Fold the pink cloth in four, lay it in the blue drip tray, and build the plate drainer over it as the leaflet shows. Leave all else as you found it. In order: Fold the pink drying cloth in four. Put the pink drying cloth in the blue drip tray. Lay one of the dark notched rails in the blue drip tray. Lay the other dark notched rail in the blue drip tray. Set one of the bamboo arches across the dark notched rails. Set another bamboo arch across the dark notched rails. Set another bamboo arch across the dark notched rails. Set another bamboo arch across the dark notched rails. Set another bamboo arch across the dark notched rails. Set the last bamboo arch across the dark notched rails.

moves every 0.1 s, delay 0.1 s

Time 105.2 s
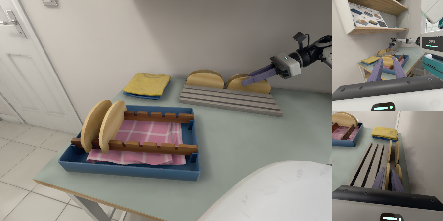C538 R583568389421558520525500597024e616542304 L404537288587501549549500413035e378527188 E463538

hold
hold
hold
hold
hold
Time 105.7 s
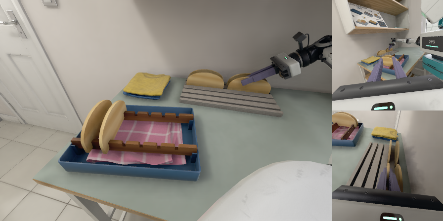C538 R583568389421558520525500597008e616542304 L404537288587501549549500413035e378527188 E463538

R500498500
R500489500
R497479498500499500500
R487477491500494500500
R477482483500489500500
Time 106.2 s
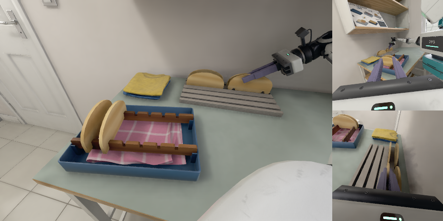C538 R582562388420558519523501597008e615541305 L404537288587501549549500413035e378527188 E463538

R469489477500486501500
R464494474500483501500
R462496472500482501500
R461496471500482501500
